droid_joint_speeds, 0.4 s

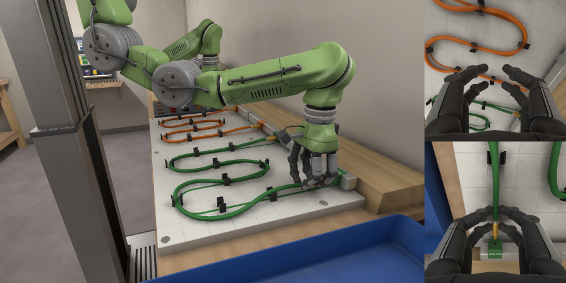R joints 31 2 49 51 134 128 11, 479 -440 -6, 0 0 -100, -3 100 0, 7, tips 18 -10 147, 18 13 147, -18 13 147, -18 -13 146. L joints -30 -32 74 74 110 159 -25, 379 28 74, 0 0 -100, 97 26 0, 24, tips 19 20 147, 18 -20 146, -18 -20 147, -18 20 147. Torso joints 786. Base. Camera 150 -815 299, 24 89 -40, 96 -27 -3

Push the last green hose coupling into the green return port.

[-0.01, 0.04, -0.02, -0.03, 0.01, -0.01, 0.01, 1.00, 0.000, 0.013, -0.011, 0.000, -0.021, -0.020, 0.000, -0.018, -0.018, 0.000, 0.019, -0.017, 0.00, 0.00, 0.00, 0.00, 0.00, 0.00, 0.00, 0.81, 0.000, 0.000, 0.000, 0.000, 0.000, 0.000, 0.000, 0.000, 0.000, 0.000, 0.000, 0.000, 0.000, 0.000, 0.000, 0.000]
